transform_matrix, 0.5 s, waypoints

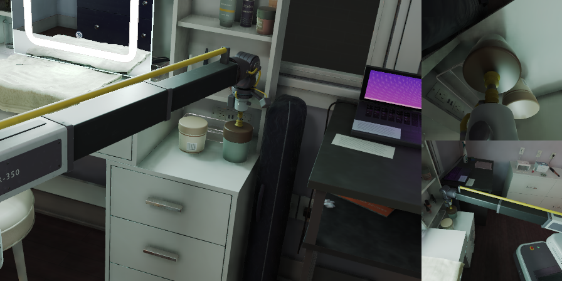R 551 947 113, 0 1 -100, -45 -89 -1, 40. Camera 541 -624 811, -4 90 -44, 99 9 9
matrix: 0.891 -0.455 0.005 0.551 -0.455 -0.891 0.005 0.947 0.002 -0.007 -1.000 0.113; gripper: 0.040

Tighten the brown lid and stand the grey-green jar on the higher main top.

matrix: 0.847 0.531 0.000 0.551 0.531 -0.847 0.001 0.947 0.000 -0.001 -1.000 0.114
